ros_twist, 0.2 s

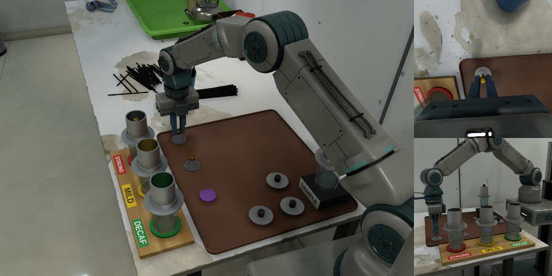R 662 236 44, 0 0 -100, 9 -100 0, 13. Camera -229 427 743, 74 -23 -63, -29 -96 2

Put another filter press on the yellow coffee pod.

twist: {linear: {x: 0.000, y: 0.000, z: 0.032}, angular: {x: 0.00, y: 0.00, z: 0.00}}
gripper: {position: 0.010}
